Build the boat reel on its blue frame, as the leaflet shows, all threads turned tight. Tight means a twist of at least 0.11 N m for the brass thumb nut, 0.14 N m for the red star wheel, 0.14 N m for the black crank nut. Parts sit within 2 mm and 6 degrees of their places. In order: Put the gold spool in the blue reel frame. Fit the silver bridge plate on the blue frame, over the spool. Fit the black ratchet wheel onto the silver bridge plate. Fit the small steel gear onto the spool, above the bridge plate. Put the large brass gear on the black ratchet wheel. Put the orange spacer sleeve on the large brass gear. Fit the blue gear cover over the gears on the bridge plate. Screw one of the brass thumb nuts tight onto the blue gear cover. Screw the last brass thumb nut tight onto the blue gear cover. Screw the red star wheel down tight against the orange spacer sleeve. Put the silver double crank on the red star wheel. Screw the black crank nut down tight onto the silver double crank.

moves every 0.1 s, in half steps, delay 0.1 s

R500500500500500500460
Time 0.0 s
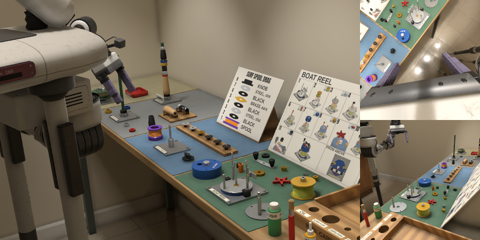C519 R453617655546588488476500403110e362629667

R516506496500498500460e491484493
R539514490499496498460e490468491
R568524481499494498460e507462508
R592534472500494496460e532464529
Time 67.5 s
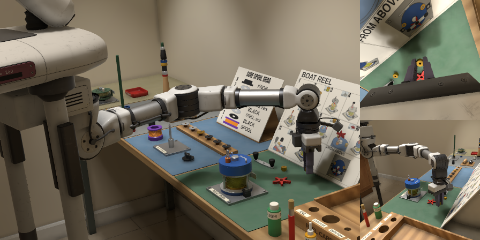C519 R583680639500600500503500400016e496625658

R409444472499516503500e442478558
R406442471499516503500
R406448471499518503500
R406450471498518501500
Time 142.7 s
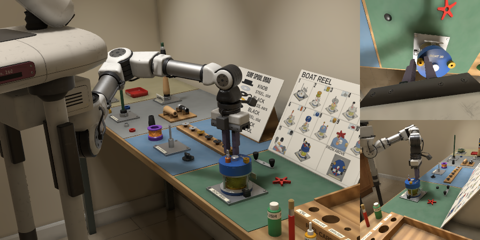C519 R528664643500600499583500445022e448598685

R500500500500386500500
R500500500500386500500e501496497
R500500500501386502500e502500499
R499500498501410502500
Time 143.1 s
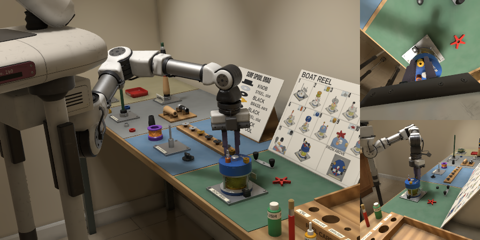C519 R528664643500600499598501520022e448598685

R500500500500450500500e501506502
hold
hold
R500500500500500500478
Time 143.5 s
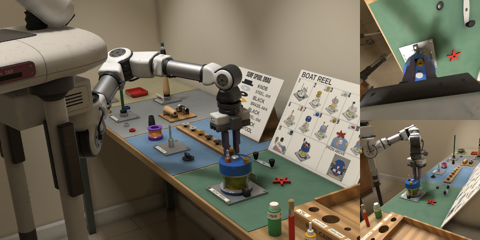C519 R528664643500600499591501541022e448599685

hold
hold
hold
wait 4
R500500500500546500500
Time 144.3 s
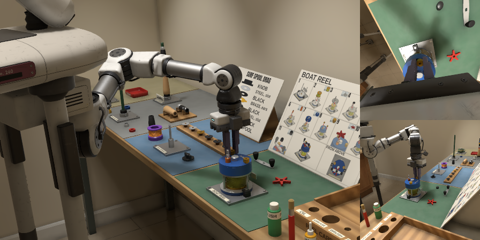C519 R528664643500600499591501541016e448599685

R500502500500592500500
R500502500498618501500
R499502498498618501500e505536509
R497502499498618501500
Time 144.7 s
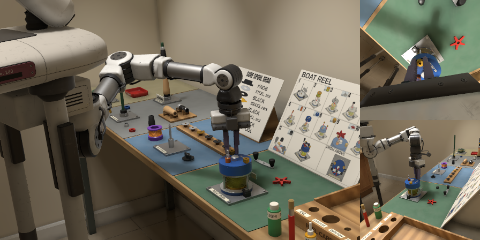C519 R528664643500600499600500493016e449603686

R497502499498618501500
R497502499498620501500
R497502499498620501500
R496502500498620501500e504532505
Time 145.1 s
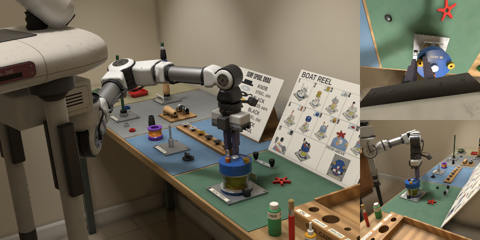C519 R528664643500600499564499423016e450609687

R496502500498618501500
R496502500498618501500
R496502501498618501500
R496502501498620501500e503528503
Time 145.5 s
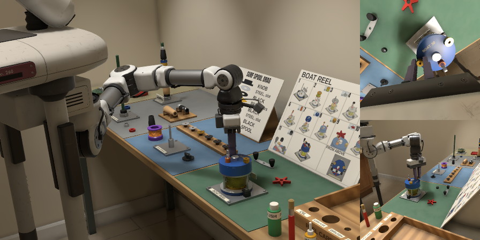C519 R528664643500600499488499401016e450614688

R496502501498620501500
R496502501498620501500
R497502503498618501500
R497502503501618502500e496496501
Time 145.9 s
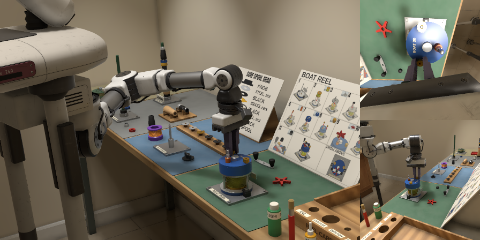C519 R528664643500600498414499450016e451619688

R497502503501618502500e499486498
R497502503500618500500
R498502505500618500500
R500502504500620500500
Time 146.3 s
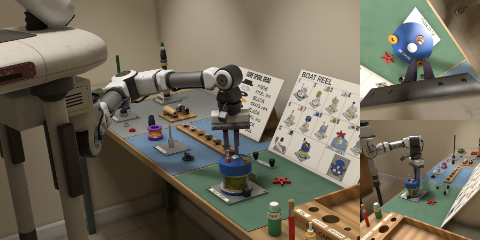C519 R528664642500600498402500518016e451618688

R500502504500620500500e499484498
R500502504500618500500
R500502504500614500500
R501502504500596500500
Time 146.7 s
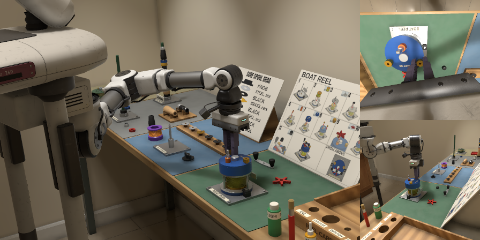C519 R528664643499600498445501584016e451617688

R501502502500574500500
R501502502500550500500
R501502502500534500500
R501502502500520500500
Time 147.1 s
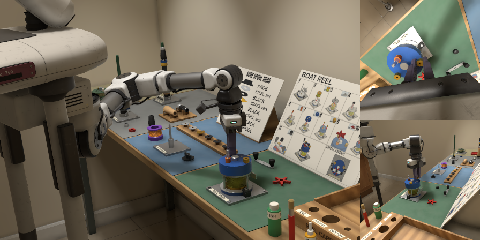C519 R528664643499600499496501600016e451620688

R499502503500510500500
hold
R498502501500502500500
hold
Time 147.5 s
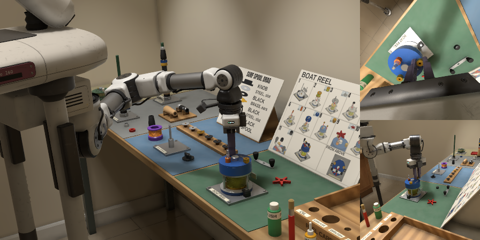C519 R528664643499600499505501600016e451620688

hold
R498502501500514500500
R498502501500526500500
R501502502500524500500
R501502502500514500500
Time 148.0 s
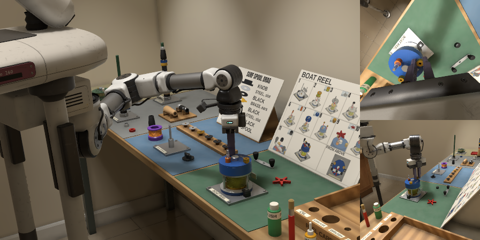C519 R528664643500600499513501599016e451620688

hold
hold
R500502500500500500510
R500502500500500500506
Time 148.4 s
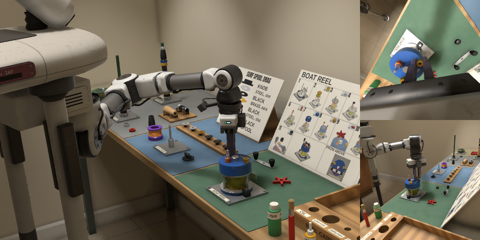C519 R528664643499600499519501598016e451620688

hold
hold
hold
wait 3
R500474500
